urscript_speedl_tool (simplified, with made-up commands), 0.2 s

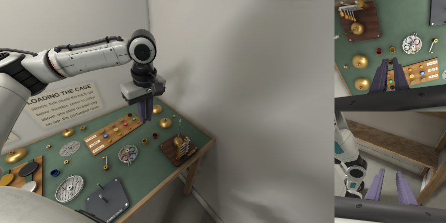R 213 659 19, -77 46 44, 49 0 87, 30. L -84 316 340, -10 99 11, -78 -1 -63, 14. Base. Camera 1362, 0 64 77, 100 0 0

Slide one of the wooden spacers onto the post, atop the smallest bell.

right: speedl(in_tool([0.000, 0.000, 0.000, 0.00, 0.00, 0.00]), a=5)
right: rq_move(195)
left: speedl(in_tool([0.123, -0.242, -0.050, 0.00, 0.00, 0.00]), a=5)
left: rq_move(255)
set_base([0.000, 0.000, 0.00])
